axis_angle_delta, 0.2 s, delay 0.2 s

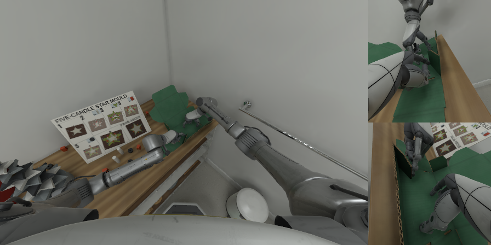R 671 -29 17, 1 1 -100, -7 100 1, 54, tips 11 2 133, 16 97 135, 7 47 78, -11 44 69. L 534 63 16, 12 -20 -97, -83 52 -21, 0, tips 27 -85 102, 31 -120 130, 6 -43 71, -11 -41 64. Base. Head 2 51. Camera 125 2 731, 63 2 -78, 3 -100 0

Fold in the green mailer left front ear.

right position: -0.1 -0.3 -1.7; rotation: -0.95 0.26 -0.18 1.1; gripper: 5.1; thumb: 0.0 0.3 0.0; index: 0.0 0.0 0.0; middle: 0.0 0.0 0.0; ring: 0.0 0.0 0.0
left position: -0.2 -0.8 -0.5; rotation: -0.33 0.44 -0.83 0.9; thumb: 0.0 0.0 0.1; index: 0.1 0.0 0.0; middle: 0.0 0.0 -0.1; ring: 0.0 0.0 0.0
base: 0.0 0.0 0.0
head: 0.0 -0.1
